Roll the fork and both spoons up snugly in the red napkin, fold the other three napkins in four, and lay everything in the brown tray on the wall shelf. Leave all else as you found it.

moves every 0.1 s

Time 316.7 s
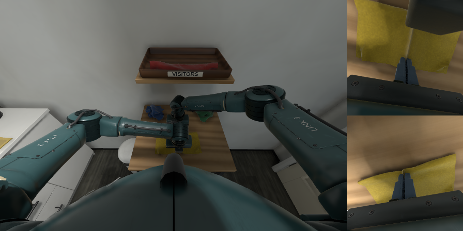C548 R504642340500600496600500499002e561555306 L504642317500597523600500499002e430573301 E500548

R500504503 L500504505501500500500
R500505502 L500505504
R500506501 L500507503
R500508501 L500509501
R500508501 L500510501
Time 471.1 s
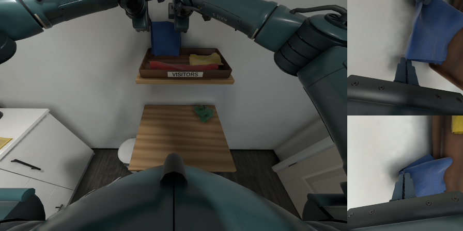C548 R504526401492546589500589454002e563520306 L473526402509546588499589454002e415512300 E500548

R500507491498500500500 L500507490498500500500
R501509490497500500500e508499498 L500509490497500500500
R500509489496500500500 L500509489496500500500
R500510487496500500500 L500510487495500500500
R500511486494500500500 L500510486495500500500
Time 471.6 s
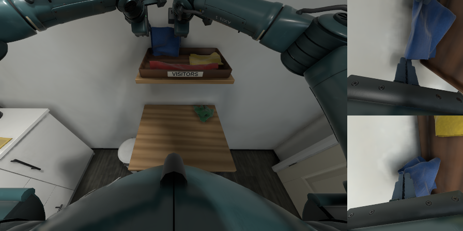C548 R504530396492550586499586449002e567520305 L473530396509551586499586449002e412512299 E500548

R500512486493500500500 L501512486494500500500e495498497
R500512486493500500500 L501513486493500500500e496497497
R500513485493500500500 L500513485493500500500
R500513485493500500500 L500513484493500500500
R500514485493500500500 L500514484492500500500
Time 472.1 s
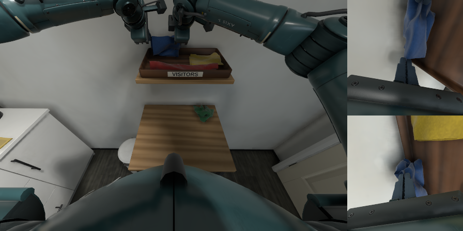C548 R504537388492561579500579439002e569521305 L473537388509560579499580440002e409512298 E500548

R500515484493500500500 L500515484492500500500
R500515484493500500500 L500515484493500500500
R500514484492500500500 L500514484493500500500
R500514484492500500500 L500514484492500500500
R500514483492500500500 L500515483492501500500
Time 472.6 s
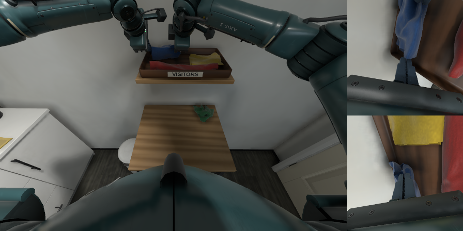C548 R504545379492571570499571429002e572523305 L473544380509570571499571430002e407513297 E500548

R500514482492500500500 L500515483492500500500
R499514483492500500500 L500514483492500500500
R500511487494500500500 L500511487493500500500e498498498
R500508491496500500500 L500508491495500500500
R500504495 L500503495
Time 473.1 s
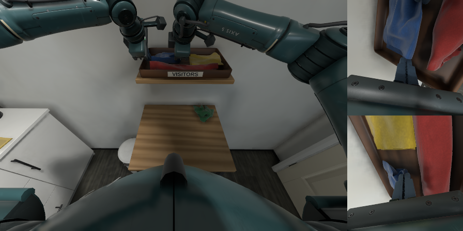C548 R504551372492578562499562422002e573524305 L473551372509578561499562421002e405513296 E500548

R500501498499500500500
L500500500
hold
hold
R500502498495500500500 L500502498495500500500
R500504495490500500500 L500503495491500500500
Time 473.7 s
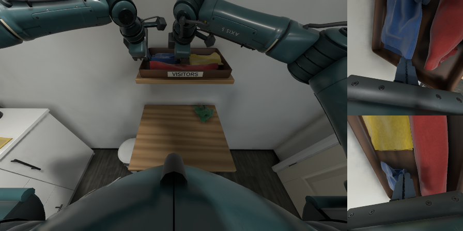C548 R504551371492580559499559420002e573524305 L473551371509580559499559420002e405513297 E500548

R499505493487500500500 L500504493487500500500
R499505493487500500500 L500505493486500500500
R500504494489500500500 L500504494488501500500
R500503495491500500500 L501503495492501500500
L500501497496500500500
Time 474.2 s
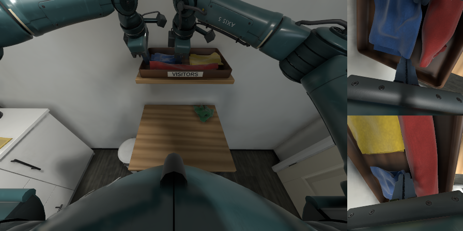C548 R503553368491591542499542409002e568524306 L473553368509591541499541409002e409514299 E500548

hold
L500500500
hold
R500500500500500500510 L500500500500500500510
R501500501500500500506 L500500501500500500506
R501500502500500500509 L500500502500500500509
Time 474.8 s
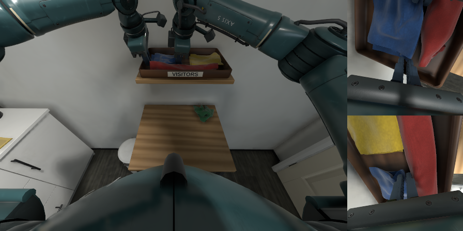C548 R504553368492591541499541409011e568524306 L473553368509591540499541409006e410514299 E500548

R500500503 L500500502
R500500502500500500505 L499499502500500500503
R501496500 L499496500
R502492499 L498492498
R503487497 L497487496
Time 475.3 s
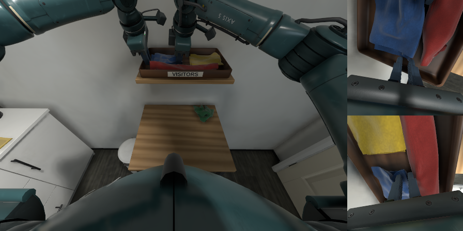C548 R504552368492591541499541409014e568523306 L473552368509591540499540409015e410513299 E500548

R505484496500500501503 L495483495500500500503
R510481494501499502500 L492480493501501498500
R516479492502498504500 L488478491502502496500
R521477490503497507500 L484477490504503493500e475496484
R523476490504497508503 L483476489504504492500
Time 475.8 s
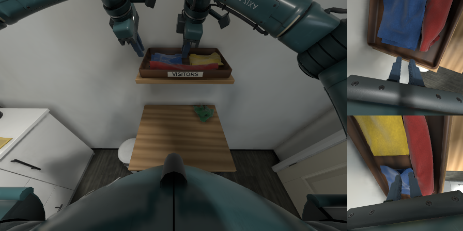C548 R510542364485589543499543410017e577521303 L468541364515589543499543410018e403511294 E500548

R521481492503497507500e530498489 L485481490503503493500
R515487494502497505500 L489486493503503494503
R508493497501498503500 L494493496
hold
hold
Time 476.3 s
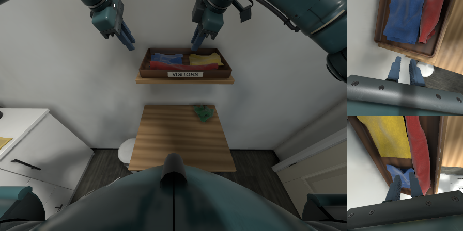C548 R517536362476586546499547412020e587521299 L463535361524586545499547412021e395511289 E500548

hold
hold
hold
R495503503499501498495
R490506506498502495500
R486507508498503493493
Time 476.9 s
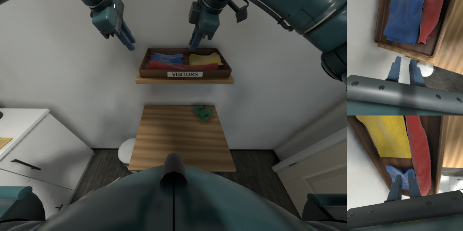C548 R515537363480587544499545411015e583520301 L463535361524586545499547412021e395511289 E500548

R484507509498504493494
R484509509497504493496 L500500500
R485510509497504493497
R488510509498503494500
R490510508499502496500
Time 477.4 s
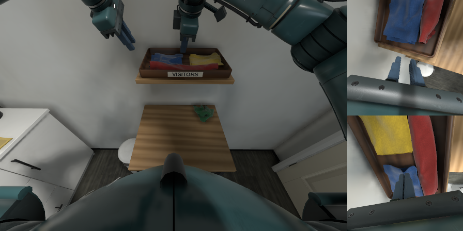C548 R507542368494591541499541409001e568517304 L463535361524586545499547412021e395511289 E500548

R494511508
R496513507
R498514506
R498514505
R498513506
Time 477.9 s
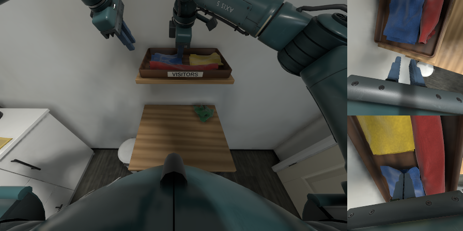C548 R505548371495591540499540409001e565520306 L463535361524586545499547412021e395511289 E500548

R499512507
R500510507
R500509506
R500508505
R500508504
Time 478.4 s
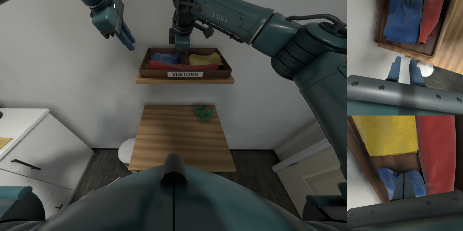C548 R505554375495591541499541409001e563523306 L463535361524586545499547412021e395511289 E500548

R500507503
R500506503
R500504502
R500503502
R500500501
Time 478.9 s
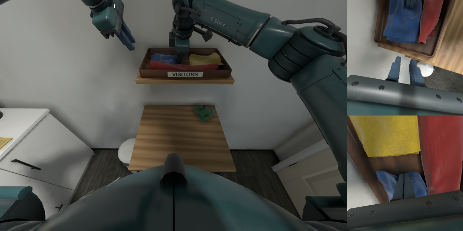C548 R505556376495591541499541409000e563524307 L463535361524586545499547412021e395512289 E500548

R500497500
R500491500
R501486499
R501484498
R502484497
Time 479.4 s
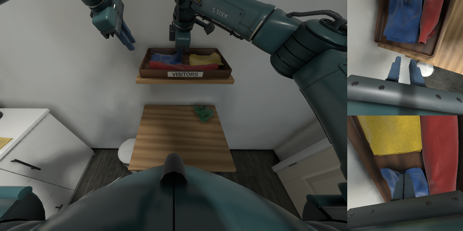C548 R505550375495591541499541409001e562521306 L463535361524586545499547412021e395511289 E500548

R504483494
R508483490
R513484486 L500500500
R515483484
R513486486
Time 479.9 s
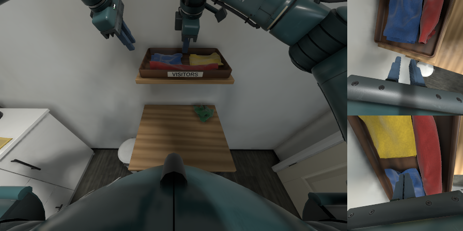C548 R511541369495591541499541409001e568517304 L463535361524586545499547412021e395512289 E500548

R509491489
R505496494
hold
hold
hold
R496504507502500500500
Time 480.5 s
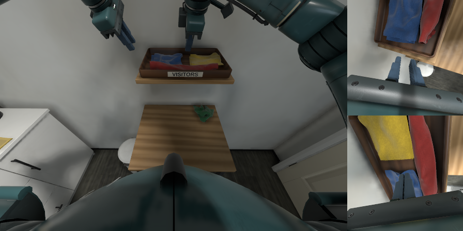C548 R513540367495591541499541409001e572516303 L463535361524586545499547412021e395512289 E500548

R491507513504500500500
R488511518505500500500
R487511519506500500500
R489513518505500500500
R491513515504500500500
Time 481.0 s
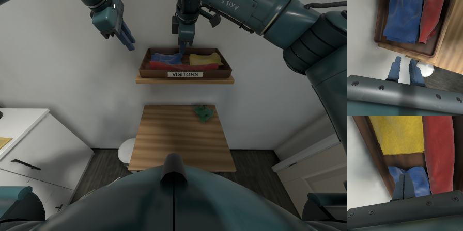C548 R507545375495588548499548412001e566519305 L463535361524586545499547412021e395511289 E500548

R494513513
R497513510
R498513508
R499512507
R499511507
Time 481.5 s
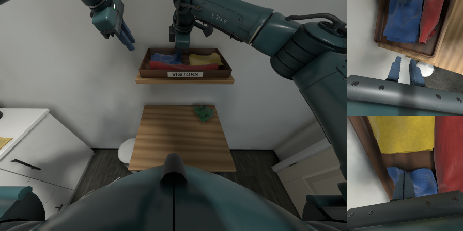C548 R505551381495587550499550413001e563523306 L463535361524586545499547412021e395511289 E500548

R499510507
R499508507
R499507507
R499506505
R500504504
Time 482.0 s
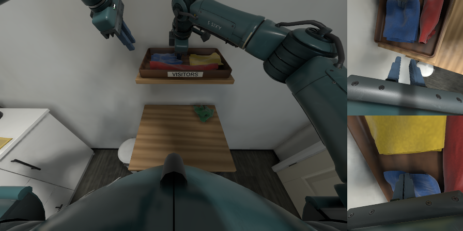C548 R505555384495587550498550413000e561525307 L463535361524586545499547412021e395512289 E500548

R500501502
R500498501
R500492500
R500487499
R500484499
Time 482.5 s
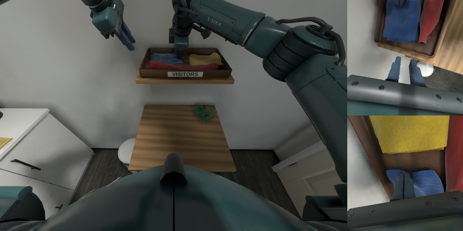C548 R505553384495587550499550413001e560523307 L463535361524586545499547412021e395512289 E500548

R502483498
R507481492
R513478486
R519476478
R523476474
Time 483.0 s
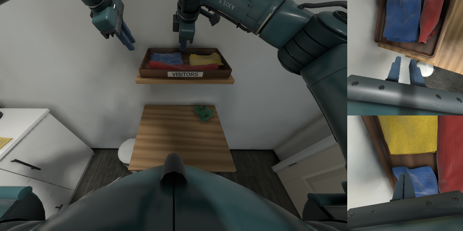C548 R510542379495587550499550413001e566518305 L463535361524586545499547412021e395512289 E500548

R521480476
R516486481
R509493490
R503498497
hold
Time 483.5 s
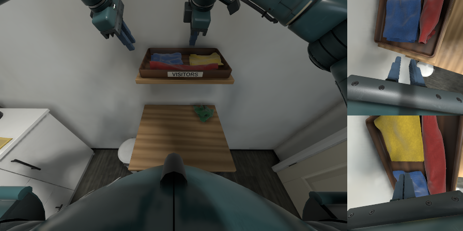C548 R516536371495587550499550413001e575516302 L463535361524586545499547412021e395512289 E500548

hold
hold
R501500490499497498506 L499500493499500499500
R503501479498494496508 L497501486498500499503
R504500471497492495500 L496501480497500499500
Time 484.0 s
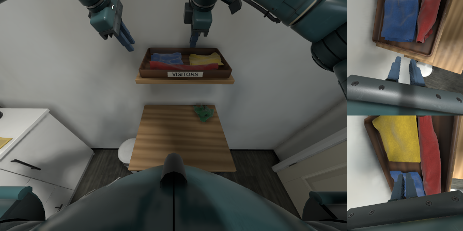C548 R517536366496587548504548413007e577516301 L462536359525586544499546411024e393512288 E500548

R505500467497490494505 L496501478497501499500
R505500465496490494500 L495502477497501499500
R505501464496489493504 L495502476496501499504
R505501465496489493500 L495502476496501498500
R506501466496489493504e511494493 L495502476496501498500e489500488
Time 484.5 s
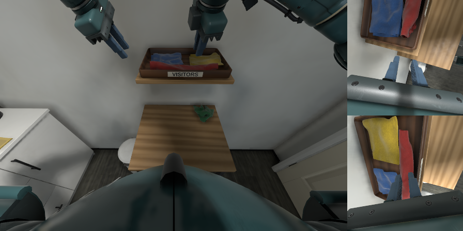C548 R519536348497591542525542413016e585515298 L459536347528588539499541409028e387514283 E500548

R505501470496489493500e509489492 L496503478496500499500
R504502474496488492500e508487491 L497503480496500499504
R504504478497487493500e507492493 L497504482496501498500
R504508480498487494503 L497506484497501497500
R503513481498487495500 L497508484497501497500
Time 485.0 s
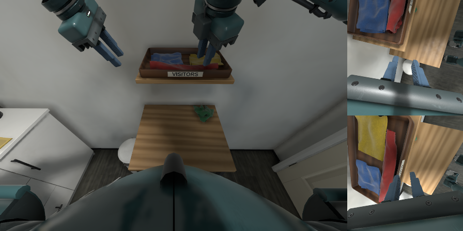C548 R522538335500593537549533419023e590511294 L457538336531589533499535406032e382515277 E500548

R503517482498486495500 L497510485497501497503
R503521484499485494500 L497512486497501497500
R504524484499485494504 L498514486497501496500
R503527485499485494500 L498515487497502496500
R503529487499485495500 L498515487497502497504
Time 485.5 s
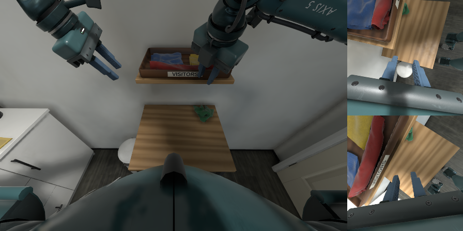C548 R523550326500593536572525435027e595516294 L456545329537589528499530405035e377520272 E500548

R502530489499485494500 L499516488497501497500
R503530491499485494503 L499516489497501496500
R502530493499485494500 L498516490497501496500
R502529495499484494500 L498516491497501496500
R501528498500485494500 L499515492497501497500
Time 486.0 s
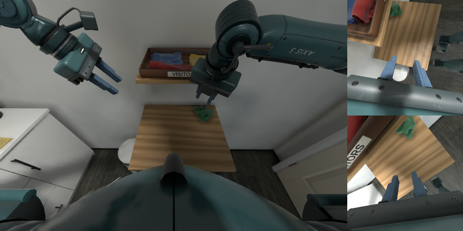C548 R524565322501594534589515457030e598524294 L455553323543587522499525403039e372526267 E500548

R502529500502486494500 L499515493497501496500
R501531501502486495500 L500515493497501496500
R501532502502485494500e503510500 L499516493497501496500
R501533502502485494500e500512501 L499516493497501496500
R500533502503486494500e499514502 L499517494497500496500
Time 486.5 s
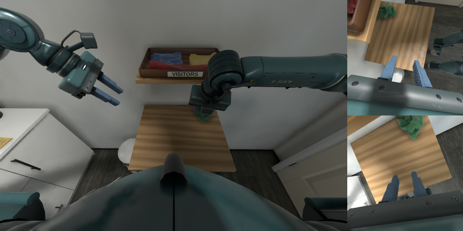C548 R525582322501593537598505483030e599531294 L455562319550585516499520402039e370530263 E500548

R500534502503486494500e499515502 L500517495497500495500
R501533503502485494500 L500517495497501495500
R501531504502485494500 L499516495497501496500
R501530504503485494500 L499515495497501496500
R501528504503485494500 L500514496498501496500
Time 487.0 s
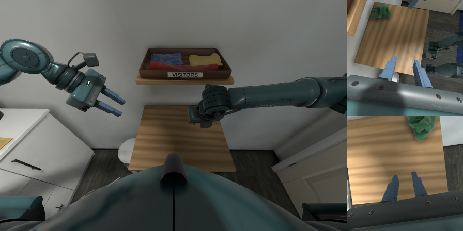C548 R526600324501591542599494510030e599539295 L454571316557581511499514401039e368534259 E500548

R501525504502486493500 L500514497498501496500
R501521506502488491500 L500513497497500496500
R501520508502490488500 L499513497497500496500
R501518510502491485500e478500513 L500512498497500496500
R501517513503491484500 L500512498497500496500
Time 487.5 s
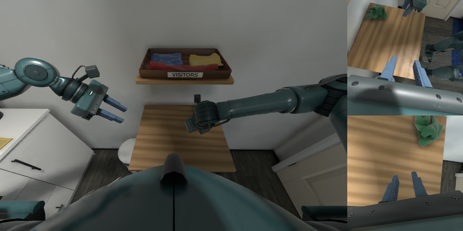C548 R526611328509589545592475530030e593542298 L454578315563577507499509400039e367537257 E500548

R502516516503491485500 L500511498497500496500
R502516516502491485500 L500510498498500496500
R502515518502492485500 L500510498498500496500
R501514519502492485500 L500510498497500496500
R502513520502492486500 L500510499497500496500
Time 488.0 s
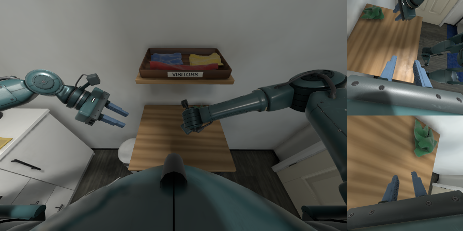C548 R527619337525582551576450542030e581543304 L455583314568573503499504400039e366539256 E500548

R502513520502492487500 L500510499497500496500
R502513520502492488500 L500510499498500496500
R503512520502493489500 L500510499498500496500
R505512522502494490500 L500511499498500496500
R507512524501495490500 L500511499499500495500
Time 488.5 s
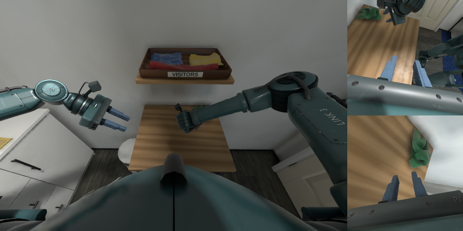C548 R529626348535574558557434549030e572546306 L455588313574568499499500400039e366541255 E500548

R509513526501496489500 L500511499500500494500
R510512528501496490500 L500511499500500494500
R511511526501496491500 L500510500500500495500
R511510524501496492500 L500509500500500495500
R509507518500497494500 L500507500500500496500
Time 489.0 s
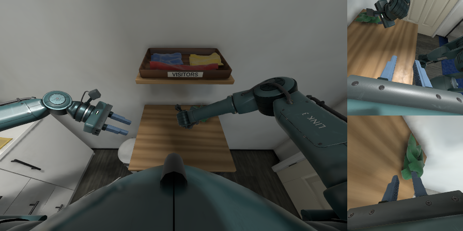C548 R535632362544566561541425552030e566550307 L455594313580560499499500400039e366544254 E500548

R505505512500498497500 L500505499
R503502506 L500502499500500499500
hold
hold
hold
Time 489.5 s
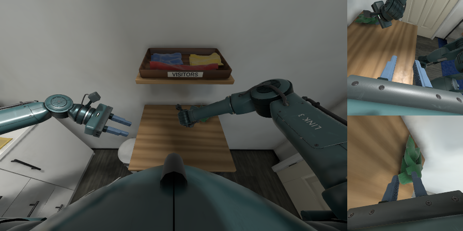C548 R536633365544565562538424553030e565551307 L455595313582558499499500400039e366544254 E500548

R501501503501504498505
R502501507503508497509
R502502509504510497500
R503502509504511497505
R503502509504511497500
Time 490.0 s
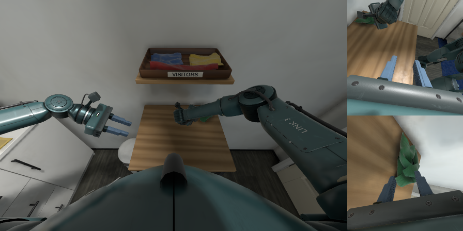C548 R537634369557559558541419542044e558556306 L455595313582558499499500400039e366544254 E500548

R503502508503510497500
R504503507503509496500
R505504505503508496503
R506506504503507497500
R506506504502506497500
